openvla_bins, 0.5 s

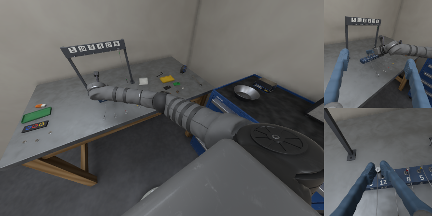R -417 -133 762, -40 -21 89, 89 -34 32, 10. L -531 43 294, 34 -62 70, 94 25 -24, 124. Camera 566, 0 -68 -73

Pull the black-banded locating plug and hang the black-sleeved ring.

144 147 40 125 101 96 0 128 128 128 128 128 128 255
